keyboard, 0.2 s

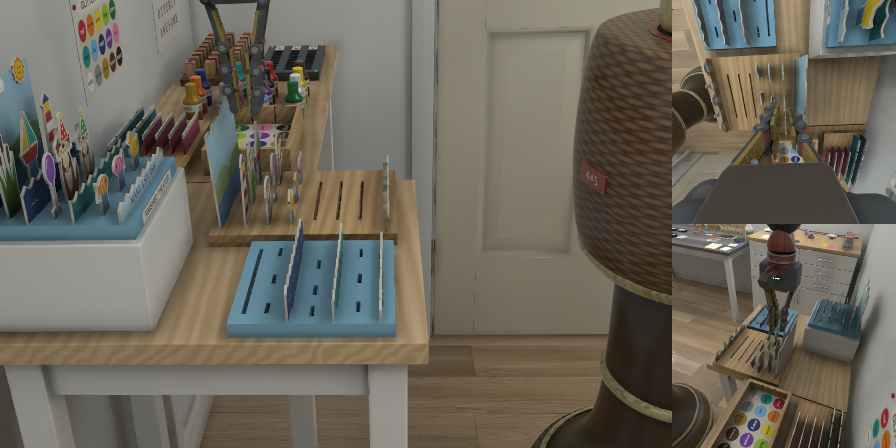R -123 304 1004, 1 100 0, -100 1 5, 13. Camera 1261, -2 43 90, 100 4 0

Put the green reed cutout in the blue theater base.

> a1 f19
